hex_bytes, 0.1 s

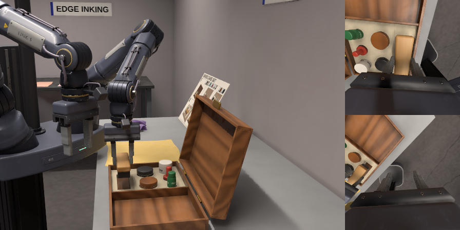R -234 293 861, 0 100 0, -49 0 -87, 59. L -156 417 1093, 0 100 1, -98 0 -18, 41. Base. Camera 1366, 0 24 97, 100 -1 0

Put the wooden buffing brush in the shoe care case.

8008008008008008007617FD80A833800800800B70800800800
